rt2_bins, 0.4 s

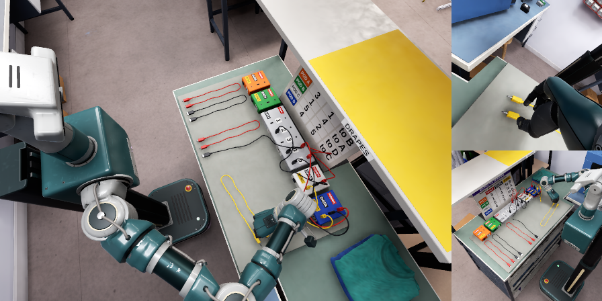R 431 -332 884, 1 -10 -99, -100 -2 -1, 13, tips 15 27 124, 15 66 125, 6 43 74, -10 40 66, -21 39 60. Base. Camera 330 -315 1723, 9 37 -92, 93 -36 -5

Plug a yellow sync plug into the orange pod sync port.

0 130 124 105 128 128 128 222 128 128 128 128 128 128 128 128 128 128 128 128 128 128 128 128 128 128
